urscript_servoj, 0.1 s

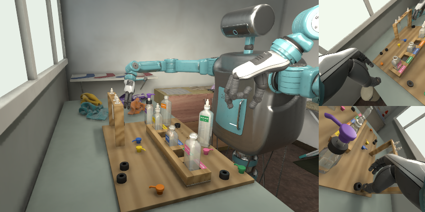R joints 92 62 -85 83 114 -60 -62, 556 -327 136, 17 -4 -98, 31 95 1, 45, tips 15 17 125, 24 77 125, 6 77 125. L joints 89 91 -49 120 107 -79 20, 386 347 312, -6 -20 -98, -95 30 0, 25, tips 15 -19 124, 15 -74 125, 7 -44 74. Torso joints 298. Base. Camera 749 745 447, -32 -90 -28, -94 33 2
servoj([1.6010, 1.0827, -1.4811, 1.4438, 1.9878, -1.0504, -1.0807]) # right
rq_move(136) # right
set_thumb([0.015, 0.017, 0.125]) # right
set_index([0.024, 0.077, 0.125]) # right
set_middle([0.006, 0.077, 0.125]) # right
servoj([1.5478, 1.5930, -0.8499, 2.1002, 1.8757, -1.3734, 0.3467]) # left
rq_move(188) # left
set_thumb([0.015, -0.019, 0.124]) # left
set_index([0.015, -0.074, 0.125]) # left
set_middle([0.007, -0.044, 0.074]) # left
set_torso([0.298])
set_base([0.000, 0.000, 0.0000])

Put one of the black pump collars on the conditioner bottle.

servoj([1.5298, 1.0073, -1.4608, 1.2737, 2.0185, -1.0577, -1.2761]) # right
set_middle([0.006, 0.076, 0.125]) # right
servoj([1.5479, 1.5935, -0.8500, 2.0997, 1.8764, -1.3735, 0.3458]) # left
set_thumb([0.015, -0.018, 0.124]) # left
set_base([0.000, 0.000, 0.0001])
